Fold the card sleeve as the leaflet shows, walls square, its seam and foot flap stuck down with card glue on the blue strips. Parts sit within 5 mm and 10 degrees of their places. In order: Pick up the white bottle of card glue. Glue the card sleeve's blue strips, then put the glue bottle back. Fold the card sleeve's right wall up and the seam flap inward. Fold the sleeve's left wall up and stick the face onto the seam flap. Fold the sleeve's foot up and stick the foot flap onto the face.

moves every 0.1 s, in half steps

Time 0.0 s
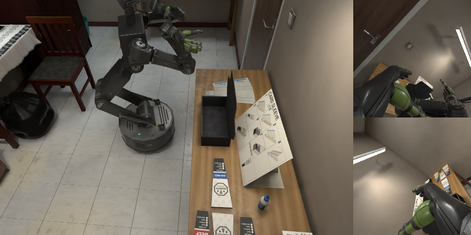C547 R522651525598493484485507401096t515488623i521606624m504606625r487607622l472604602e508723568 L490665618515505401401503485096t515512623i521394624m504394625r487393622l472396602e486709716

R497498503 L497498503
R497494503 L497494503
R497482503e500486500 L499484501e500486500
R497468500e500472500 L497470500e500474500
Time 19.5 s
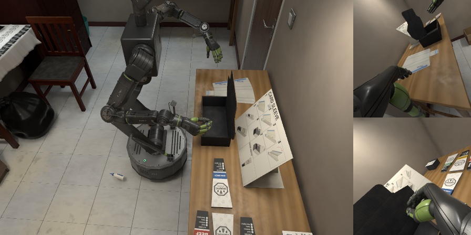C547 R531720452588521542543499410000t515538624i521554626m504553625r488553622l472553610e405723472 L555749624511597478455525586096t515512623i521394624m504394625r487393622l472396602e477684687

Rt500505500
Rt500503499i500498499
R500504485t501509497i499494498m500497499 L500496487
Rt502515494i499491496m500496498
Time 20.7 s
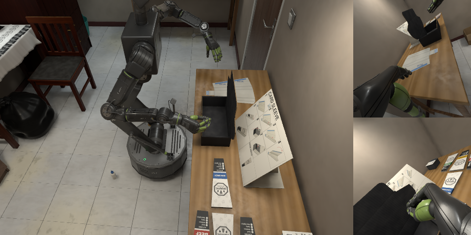C547 R531721452588521542543500410000t514540624i521549625m505549625r488551622l472553610e405723472 L555749625511597479456524586096t515512623i521394624m504394625r487393622l472396602e478684688

B501501500
B499501497
B495502490
Ri501501500 B490502480
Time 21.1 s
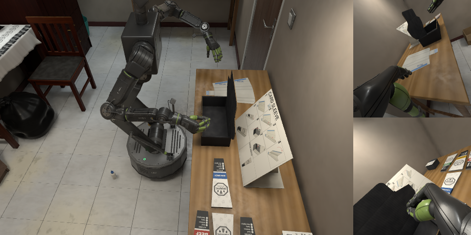C547 R530721451589521541542500409000t514540624i521549625m505549625r488551622l472553610e403723473 L556749624511597478457524587096t515512623i521394624m504394625r487393622l472396602e478684688

Rt500503498 L496496499 B486504471
B481505463
B477507454
B473508446
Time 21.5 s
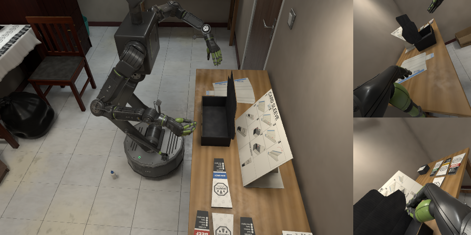C547 R509721445593521531532500405000t514540623i522548625m505549625r488551622l472553610e386723481 L554749614508597477466524591096t515512623i521394624m504394625r487393622l472396602e484684686

Ri500502500 B470509440
B467510435
B465511429
B463512424
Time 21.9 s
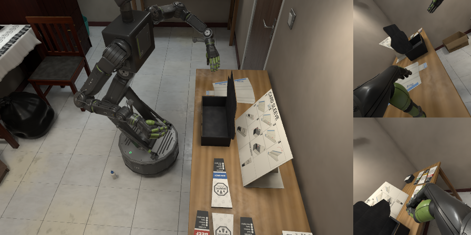C547 R472721440597521512513500401000t514539623i522548625m505549625r488551622l472553610e358723499 L549749596504597476485524596096t515512623i521394624m504394625r487393622l472396602e495684681

B462512422
B460513418
B459513417
B460513418
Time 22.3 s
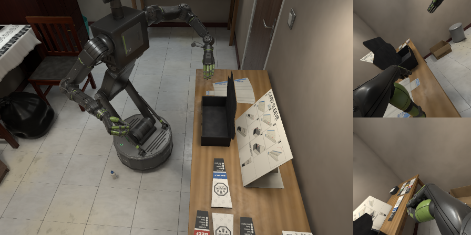C547 R425721443597521489488500401000t514539623i522548625m505549625r488551622l472553610e329723528 L538748577498597476508524597096t515512623i521394624m504394625r487393622l472396602e506684672

B460513419
B461513421
B462512424
B465511429
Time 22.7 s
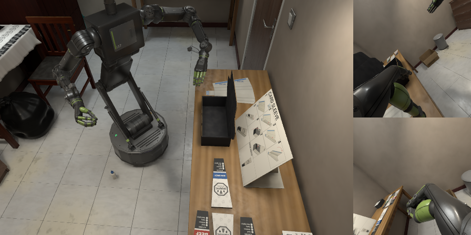C547 R382721458592521466465500406000t514539623i522548625m505549625r488551622l472553610e308723563 L523748561492597477531524592096t515512623i521394624m504394625r487393622l472396602e514684661

B467510433
B470510439
B473508446
B477507454
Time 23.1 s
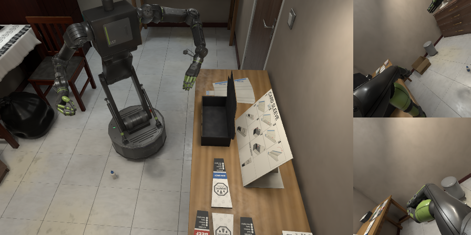C547 R351721476584521449448500414000t514539623i522548625m505549625r488551622l472553610e298723593 L509748551488597479547524585096t515512623i521394624m504394625r487393622l472396602e519684651

B481505462
B485504470
B490503479
B495502489
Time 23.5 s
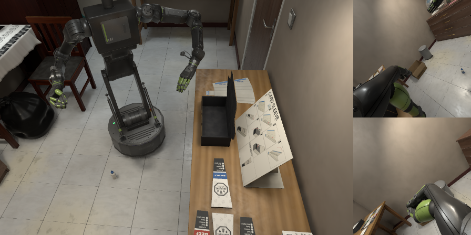C547 R337721488579521442440500420000t514539623i522548625m505549625r488551622l472553610e296723608 L501748548486597480555524580096t515512623i521394624m504394625r487393622l472396602e521684646

hold
hold
hold
hold
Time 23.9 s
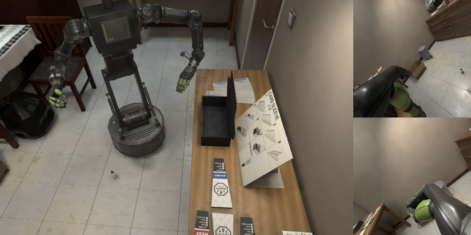C547 R336721488578521441440500420000t514539623i522548625m505549625r488551622l472553610e296723609 L501749547486597480556524580096t515512623i521394624m504394625r487393622l472396602e521684645

hold
R504524503503498507500t500503499l500501500 L486500489500496500500
R508552501508496512500t500495501i501512503m499509502r499508501l498508502 L472504474498490500500
R512576500511492518500t500476502i502529504m499522503r499522502l499520503 L462508462498486500500
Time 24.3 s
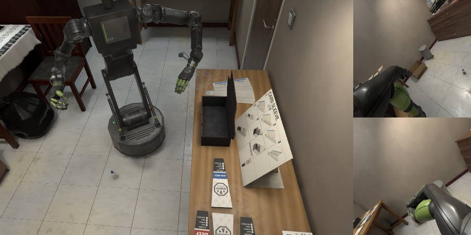C547 R337727488578526443441499419000t514539623i522550625m504551625r487552622l472554610e295723609 L498749544487597479553525581096t515512623i521394624m504394625r487393622l472396602e521685644

R516590501512490523500t500463501i501542502m500538501r499533501l498533500 L457510455498484500500
R517598505513488527500t500467500i500536499m500530499r501533499l501528498 L452510452498482502500
R519598508513486529500i499522497 L450508452496480501500
R519596510511484528500t501493499m500509499r501510498l502510497 L450510452496480499500
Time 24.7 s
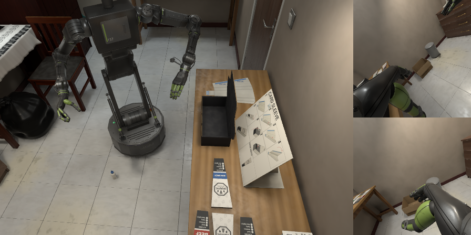C547 R341748489576545453449496414069t514503624i522588629m504587626r487589623l471587610e294722606 L488751534489596476542526587096t515512623i521394624m504394625r487393622l472396602e520689637

R518598512511484530500i499505497 L450514452498482500500
R518596513510482532500i500502498 L452516452498482502500
R517596515510480532500 L455520455496480501500
R517596517510478534500t500501500 L459526458496480499500
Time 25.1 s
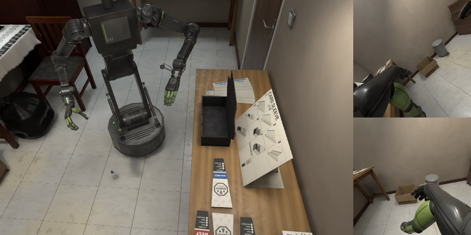C547 R345770492568565467462492408076t515501624i522592626m504591626r488592622l472592608e293723600 L478755524492596473529529591096t515512623i521394624m504394625r487393622l472396602e516700628

R517596519510476534500i499499500 L463532460496480499500
R514594521508474536500 L464540463496480499500
R512594523507472538500 L465546467498482500500
R510596524507470540500 L467550469498482500500
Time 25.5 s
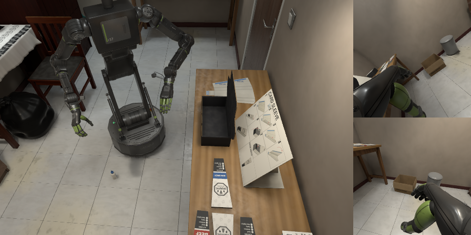C547 R347792497553583483483490402074t515502624i521591626m504591626r488592622l472592608e293725592 L469764515495595470516530594096t515512623i521394624m504394625r487393622l472396602e506716623

R507596526505470540500e510512459 L469552468496482499500
R505594525504468542500 L469554470496482499500
R503590525504466542500 L469554472496482499500
R499588526503466541500 L471552472496484499500
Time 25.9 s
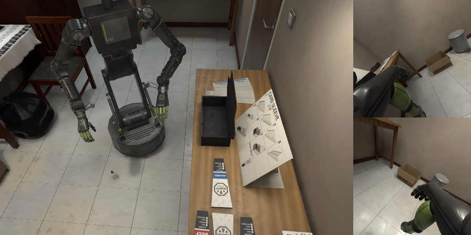C547 R347814503527596496510493401074t515502624i521591626m504591626r488592622l472592608e296728583 L463776508499595468503532595096t515512623i521394624m504394625r487393622l472396602e491729619

R497584526501466539500 L473548473496484499500
R496570522502470535500 L478542478498486500500
R497550516501478527500 L481534482498488500500
R498526510499488514500 L490518490
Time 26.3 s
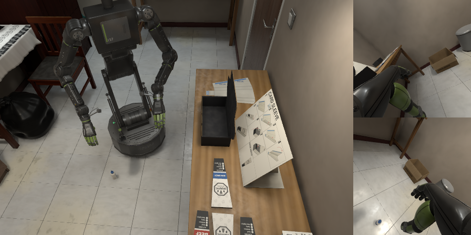C547 R345828506504600500530499405074t515502624i521591626m504591626r488592622l472592608e303732578 L458784503502594467494533594096t515512623i521394624m504394625r487393622l472396602e477736615

hold
hold
R502496500500500500500
hold
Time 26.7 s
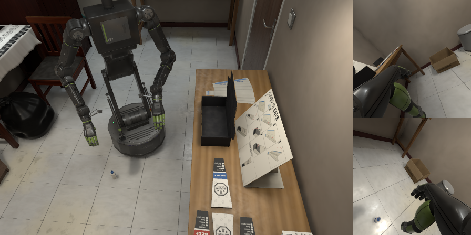C547 R344831507500600500534500406074t515502624i521591626m504591626r488592622l472592608e303733578 L457786502503594466492534594096t515512623i521394624m504394625r487393622l472396602e476737615

hold
hold
R500500502 L502500502
R500506502e498508498 L502506502e506506499
